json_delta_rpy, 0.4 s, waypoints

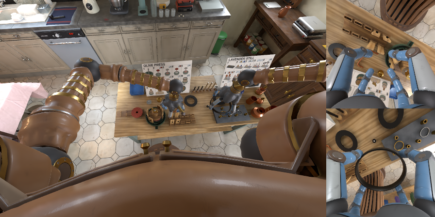R 421 -463 1021, 0 0 -100, -96 -27 0, 140, tips 0 -79 179, 79 0 179, 0 80 179, -80 0 179. L 436 -112 979, 1 -1 -100, -94 35 -1, 70, tips 0 45 179, 45 0 178, 0 -45 179, -45 0 179. Base. Camera 97 -11 1743, 42 -4 -91, -11 -99 0

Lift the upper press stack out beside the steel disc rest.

{"right": {"position": {"x": 0.1, "y": 0.0, "z": 0.9}, "rotation": {"roll": -0.1, "pitch": 0.0, "yaw": 0.0}, "grip": 0.64, "thumb": {"thumb_x": -1.0, "thumb_y": 17.1, "thumb_z": -1.3}, "index": {"index_x": -33.1, "index_y": 4.9, "index_z": -4.9}, "middle": {"middle_x": -1.0, "middle_y": -36.9, "middle_z": -4.0}, "ring": {"ring_x": 37.9, "ring_y": 4.0, "ring_z": -5.0}}, "left": {"position": {"x": 9.5, "y": 92.4, "z": 30.0}, "rotation": {"roll": 0.2, "pitch": 0.2, "yaw": 27.1}, "thumb": {"thumb_x": 0.0, "thumb_y": 0.4, "thumb_z": -0.1}, "index": {"index_x": 0.2, "index_y": 0.0, "index_z": -0.1}, "middle": {"middle_x": 0.0, "middle_y": -0.7, "middle_z": 0.0}, "ring": {"ring_x": -0.2, "ring_y": 0.0, "ring_z": -0.1}}, "base": {"forward": 0.1, "left": 0.0, "turn_left": 0.0}}
